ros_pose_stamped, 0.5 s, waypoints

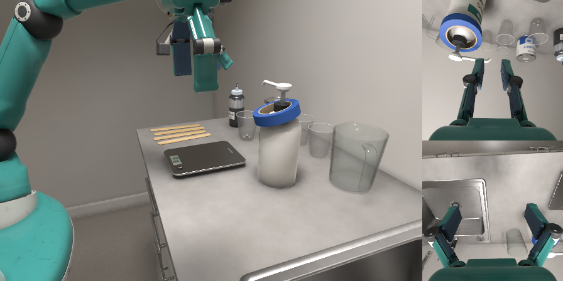R 473 -245 324, 0 0 -100, 0 100 0, 96. L 630 60 303, 63 1 -78, -14 98 -10, 27. Camera 380 -589 396, 29 87 -40, 94 -33 -2
right_pose: {position: {x: 0.4729, y: -0.2453, z: 0.3242}, orientation: {x: 0.000, y: -1.000, z: 0.000, w: 0.001}}
right_gripper: {position: 0.0960}
left_pose: {position: {x: 0.6298, y: 0.0600, z: 0.3028}, orientation: {x: -0.086, y: 0.940, z: -0.025, w: 0.330}}
left_gripper: {position: 0.0271}

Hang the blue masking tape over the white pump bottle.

right_pose: {position: {x: 0.4738, y: -0.2457, z: 0.3238}, orientation: {x: 0.000, y: -1.000, z: 0.000, w: 0.000}}
left_pose: {position: {x: 0.6270, y: 0.0634, z: 0.3047}, orientation: {x: -0.086, y: 0.940, z: -0.024, w: 0.328}}
